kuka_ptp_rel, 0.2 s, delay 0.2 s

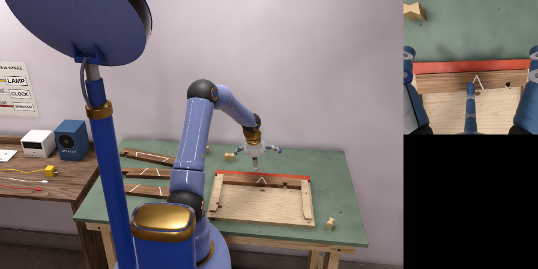R joints 1 39 -25 101 35 27 72, 588 -192 97, 32 -11 -94, -50 -87 -7, 140, tips 0 -103 134, 92 54 132, -21 12 146. Torso joints 586. Base. Camera -807 -209 1051, 85 15 -50, 15 -99 -3

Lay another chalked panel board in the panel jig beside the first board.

PTP_REL {A1 0.08, A2 0.01, A3 0.03, A4 -0.02, A5 0.02, A6 0.02, A7 -0.06}
GRIP(140.0)
SET_base({forward 22.8, left 14.2, turn_left 0.00})
